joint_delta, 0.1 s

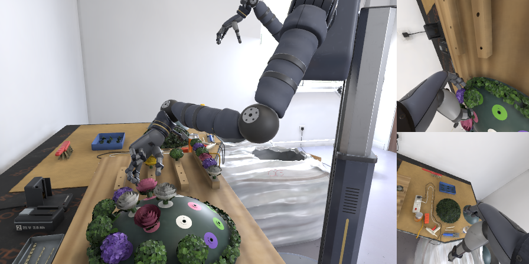R joints 68 77 -28 114 81 -98 30, 455 -393 604, 0 0 -100, 100 0 0, 96, tips 15 -12 123, 21 106 124, 4 106 125, -13 107 122, -28 104 102. L joints 15 32 -27 92 -11 -97 4, 455 428 172, -43 72 -55, -88 -20 43, 57, tips 14 -10 124, 24 -82 125, 7 -82 125, -10 -42 58, -22 -41 53. Torso joints 837. Base. Camera 72 1004 471, 36 -90 -24, -93 -37 1

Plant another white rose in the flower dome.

R500500500500500501499500 L535463485495494487494511t500504500i500493500m500493500r500501506l501502505 B500500500
